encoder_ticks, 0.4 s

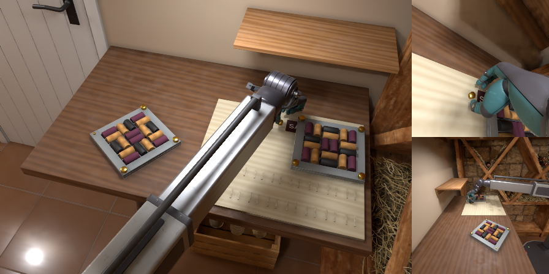R joints 34 92 311 1 -55 -1, 803 -493 909, 0 1 -100, 83 -55 0, 38, tips 15 21 121, 24 74 123, 6 74 123, -8 32 78, -18 32 70. Torso joints 584. Base. Camera 2 -270 1725, 66 1 -75, 1 -100 0
2438,3093,311,2057,1421,2038,38,15,21,121,24,74,123,6,74,123,-8,32,78,-18,32,70,584,0,0,2048

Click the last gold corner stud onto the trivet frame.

2437,3093,310,2056,1421,2040,38,15,21,121,23,74,123,6,74,123,-8,32,78,-18,32,71,584,0,0,2048
